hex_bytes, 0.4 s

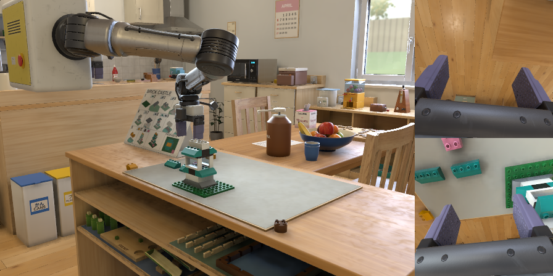R -63 259 1346, 0 100 -1, 68 -1 -73, 78. L -548 80 1933, 0 100 0, 62 0 -78, 94. Base. Camera 413, 0 20 98, 100 1 0

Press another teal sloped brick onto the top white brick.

8BA694B9180B8097E42A7800800800800800800000800800800
